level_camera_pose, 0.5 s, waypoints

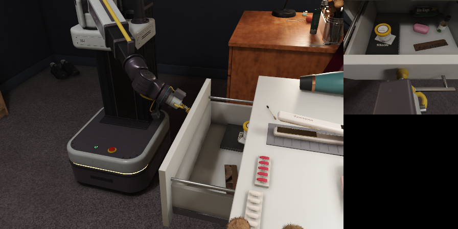R 51 546 890, 83 50 -26, -18 -20 -96, 40. Camera 687, -2 53 85, 100 4 0
R513636473583550474482480404040

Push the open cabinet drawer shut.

R543637463583550474482480404040
